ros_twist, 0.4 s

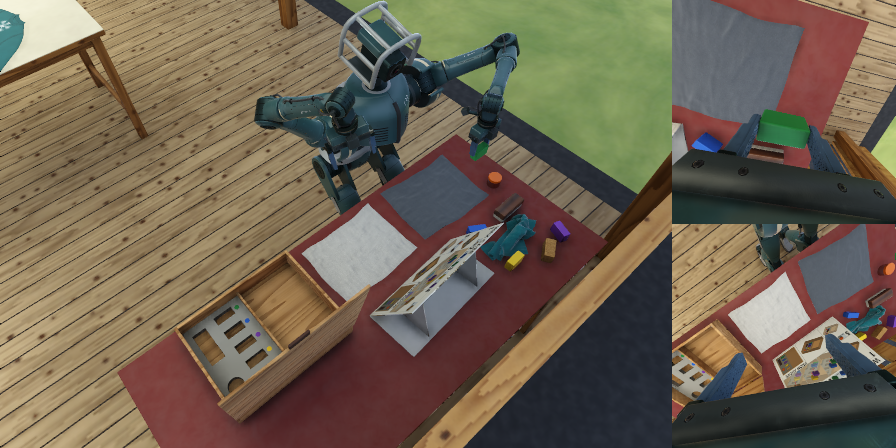R 296 -334 446, 9 14 -99, 31 94 16, 110. L 376 201 174, 1 0 -100, 0 100 0, 63. Base. Camera 1018 -952 1485, -45 34 -82, 64 77 -3

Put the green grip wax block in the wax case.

right_twist: {linear: {x: -0.055, y: -0.102, z: -0.089}, angular: {x: 0.46, y: -0.01, z: -0.46}}
right_gripper: {position: 0.110}
left_twist: {linear: {x: 0.000, y: 0.000, z: 0.000}, angular: {x: 0.00, y: 0.00, z: 0.00}}
left_gripper: {position: 0.060}
cmd_vel: {linear: {x: 0.000, y: 0.000}, angular: {z: 0.000}}
